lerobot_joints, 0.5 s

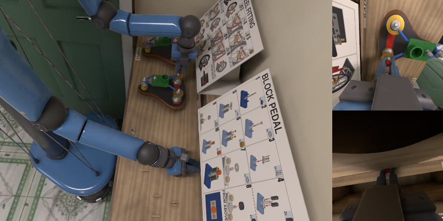R joints 9 5 66 34 -14 142, 628 -271 32, 86 0 -50, 0 100 0, 14. L joints -12 21 84 0 -105 -78, 548 115 135, 0 0 -100, -100 0 0, 14. Torso joints 815. Base. Camera 432 -544 865, 7 52 -85, 99 3 11
{"right_j1.pos": 9.0, "right_j2.pos": 5.4, "right_j3.pos": 65.8, "right_j4.pos": 33.9, "right_j5.pos": -14.3, "right_j6.pos": 142.4, "right_grip.pos": 15, "left_j1.pos": -12.2, "left_j2.pos": 20.5, "left_j3.pos": 84.5, "left_j4.pos": -0.1, "left_j5.pos": -104.9, "left_j6.pos": -77.9, "left_grip.pos": 15, "t1.pos": 815.0, "forward.pos": 0.0, "left.pos": 0.0, "turn_left.pos": 0.0}

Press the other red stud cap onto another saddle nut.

{"right_j1.pos": 8.9, "right_j2.pos": 6.0, "right_j3.pos": 64.9, "right_j4.pos": 33.9, "right_j5.pos": -14.1, "right_j6.pos": 142.4, "right_grip.pos": 9, "left_j1.pos": -12.2, "left_j2.pos": 20.8, "left_j3.pos": 81.4, "left_j4.pos": -0.1, "left_j5.pos": -102.3, "left_j6.pos": -78.0, "left_grip.pos": 9, "t1.pos": 814.7, "forward.pos": 0.1, "left.pos": 0.0, "turn_left.pos": 0.0}
